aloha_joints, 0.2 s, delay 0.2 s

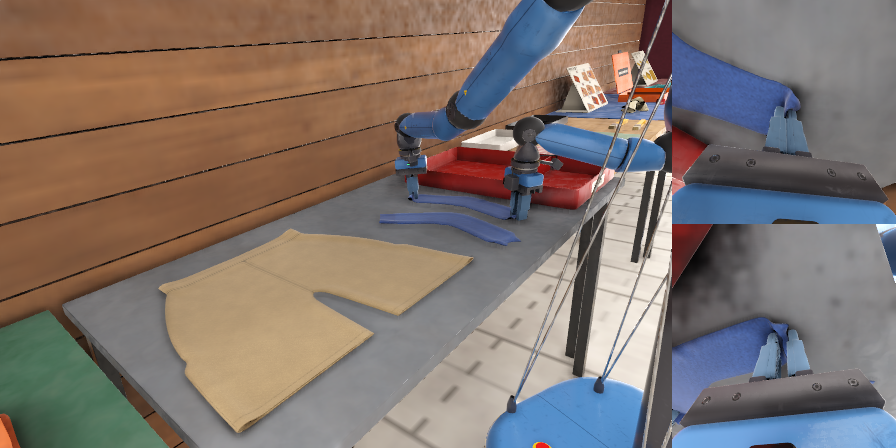R joints -44 -3 109 -3 -103 -39, 333 14 14, 7 -1 -100, -99 14 -7, 15. L joints -7 43 40 3 -85 -33, 653 132 14, -4 -5 -100, 64 77 -7, 4. Torso joints 686. Base. Camera -485 921 458, 85 -38 -36, -43 -90 -8
[-0.122, 0.757, 0.694, 0.059, -1.485, -0.580, 0.04, -0.773, -0.057, 1.905, -0.055, -1.806, -0.675, 0.15, 0.686, 0.000, 0.000, 0.000]

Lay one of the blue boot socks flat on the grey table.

[-0.126, 0.748, 0.708, 0.059, -1.490, -0.576, 0.00, -0.766, -0.051, 1.896, -0.054, -1.802, -0.682, 0.00, 0.686, 0.000, 0.000, 0.000]
